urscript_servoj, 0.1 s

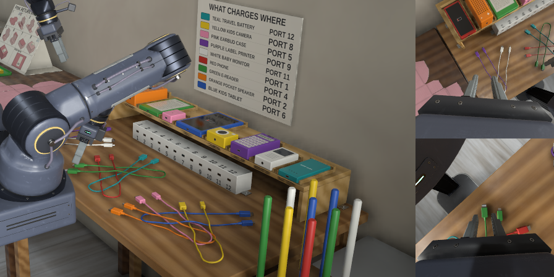R joints -3 70 43 103 -51 50 -65, 313 101 50, -30 23 -93, 62 78 0, 29. L joints 15 14 -21 89 9 61 -76, 450 438 261, 28 -20 -94, -58 -81 0, 30. Torso joints 539. Base. Camera -403 -1260 696, 62 70 -35, 76 -65 5
servoj([-0.0480, 1.2185, 0.7536, 1.7968, -0.8972, 0.8747, -1.1305]) # right
rq_move(188) # right
servoj([0.2556, 0.2392, -0.3668, 1.5447, 0.1528, 1.0604, -1.3242]) # left
rq_move(184) # left
set_torso([0.539])
set_base([0.000, 0.000, 0.0000])

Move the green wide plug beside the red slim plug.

servoj([-0.0670, 1.2617, 0.7127, 1.7930, -0.9331, 0.8251, -1.1121]) # right
set_base([0.000, 0.000, -0.0001])
